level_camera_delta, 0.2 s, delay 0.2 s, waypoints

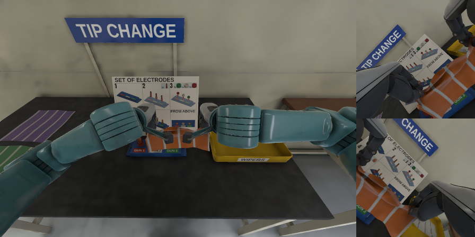R 88 324 305, 0 97 25, 0 -25 97, 0, tips 15 39 124, 21 51 125, 4 49 124. L -89 324 304, 0 97 25, 0 25 -97, 0, tips 16 -36 124, 21 -48 125, 4 -50 124. Base. Head 0 43. Camera 536, 0 68 73, 100 0 0

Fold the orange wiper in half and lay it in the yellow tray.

R500500501500500500501t501512496i499490496m500499499 L500500500499500500500t501487496i499510495m500502499 B496385501
